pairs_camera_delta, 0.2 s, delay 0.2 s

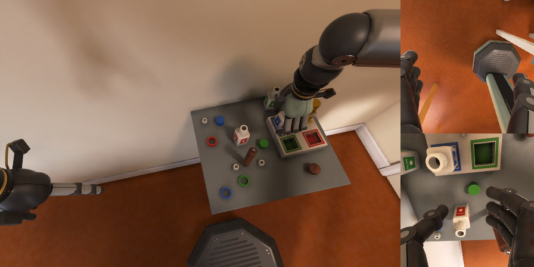R 254 -43 593, 6 41 91, 22 89 -41, 53, tips 0 -36 145, 23 34 146, 0 35 147, -23 34 146. L -307 145 427, 6 41 91, 97 -22 4, 126, tips 0 76 145, 23 -74 147, 0 -74 147, -23 -74 147. Base. Camera 707, -6 -41 -91

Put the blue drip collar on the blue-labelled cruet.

R: position x=-76 y=+73 z=-48 rotation rx=-0.5 ry=-0.4 rz=-0.3 thumb thumb_x=+0 thumb_y=+0 thumb_z=+0 index index_x=+0 index_y=+1 index_z=+1 middle middle_x=+0 middle_y=+0 middle_z=+0 ring ring_x=+0 ring_y=+1 ring_z=+0 | L: position x=-1 y=+0 z=+1 | base forward=+0 left=+0 turn_left=+0.0
